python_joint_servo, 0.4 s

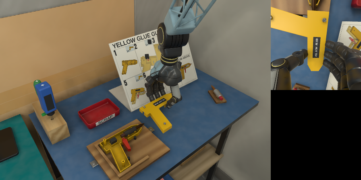R joints 29 41 1 102 1 34 -24, 669 -312 840, 5 0 -100, 100 -8 5, 41, tips 0 -33 176, 30 31 178, 0 31 178, -30 31 178. Torso joints 472. Camera 233 230 1407, 59 -53 -60, -67 -74 -1
arm.servo_j([0.501, 0.717, 0.024, 1.783, 0.011, 0.596, -0.412])
arm.gripper.move(0.041)
arm.move_thumb(0.000, -0.033, 0.176)
arm.move_index(0.030, 0.031, 0.178)
arm.move_middle(0.000, 0.031, 0.178)
arm.move_ring(-0.030, 0.031, 0.178)
torso.move(0.472)

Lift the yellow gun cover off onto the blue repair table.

arm.servo_j([0.601, 0.802, 0.035, 1.684, 0.013, 0.606, -0.499])
arm.gripper.move(0.026)
arm.move_thumb(0.000, -0.022, 0.172)
arm.move_index(0.030, 0.024, 0.177)
arm.move_middle(0.000, 0.025, 0.177)
arm.move_ring(-0.030, 0.026, 0.176)
